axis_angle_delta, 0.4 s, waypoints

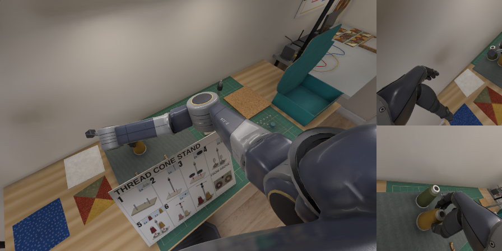R 537 49 100, 0 0 -100, 87 -50 0, 34, tips 15 20 124, 25 70 126, 6 70 125, -9 40 61, -21 39 56. L 443 381 370, 0 0 -100, -100 0 0, 96, tips 15 12 123, 21 -106 124, 4 -106 125, -13 -107 122, -28 -104 102. Base. Head -23 54. Camera 101 -26 735, 54 -23 -81, -39 -92 0

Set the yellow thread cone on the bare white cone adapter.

right position: 0.0 -0.1 0.4; gripper: 1.9; thumb: 0.2 1.9 -0.4; index: -0.1 -1.1 -0.3; middle: 0.0 -0.8 -0.2; ring: 0.0 0.1 -0.4; little: 0.0 0.1 -0.3
left position: 0.0 0.0 0.0; rotation: 0.85 -0.34 -0.40 0.1
base: 0.0 0.0 0.0
head: 0.1 -0.1
